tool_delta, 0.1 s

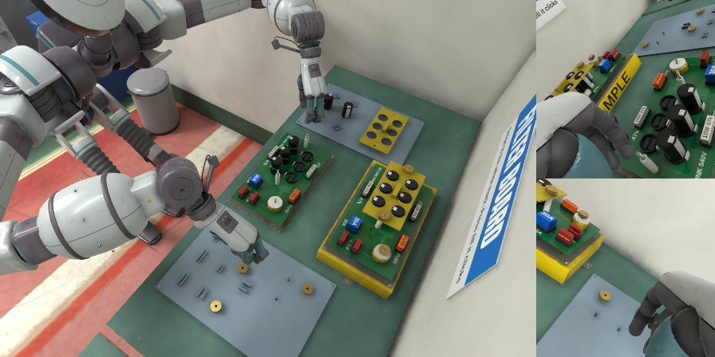R -57 786 351, 0 100 0, 84 0 -55, 34, tips 23 21 139, 23 96 140, 9 54 92. L 141 786 840, 0 100 0, -31 0 95, 50, tips 21 -23 153, 34 -93 154, 9 -93 154. Base. Camera 1721, 1 81 58, 100 -2 0

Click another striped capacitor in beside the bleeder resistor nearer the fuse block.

R499500501500500500501t500499500i500500500m500500500 L461532502500500529501t500501500i500500500m500500500 B500500500
